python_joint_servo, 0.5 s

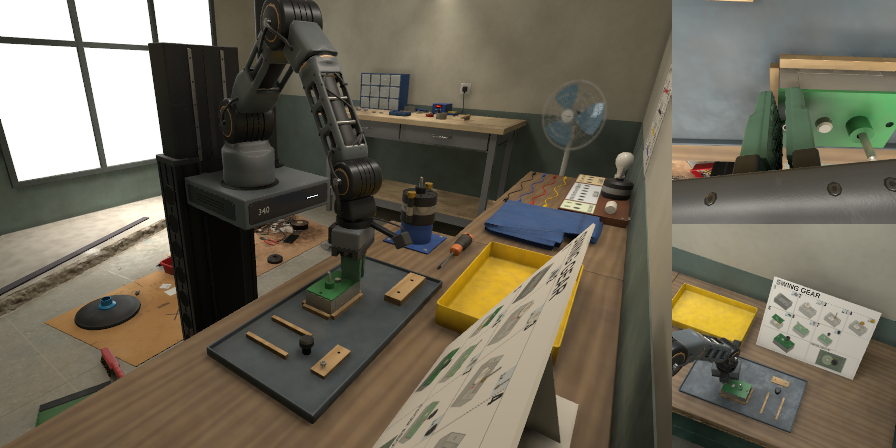R joints 11 42 104 1 33 -30, 505 -85 60, 1 0 -100, 32 -95 0, 8. Torso joints 535. Base. Camera 932 -618 432, -62 69 -37, 74 67 2
arm.servo_j([0.191, 0.731, 1.823, 0.009, 0.580, -0.523])
arm.gripper.move(0.008)
torso.move(0.535)
base.move(0.000, 0.000, 0.000)

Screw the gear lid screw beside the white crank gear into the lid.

arm.servo_j([0.206, 0.736, 1.815, 0.000, 0.584, -0.007])
arm.gripper.move(0.023)
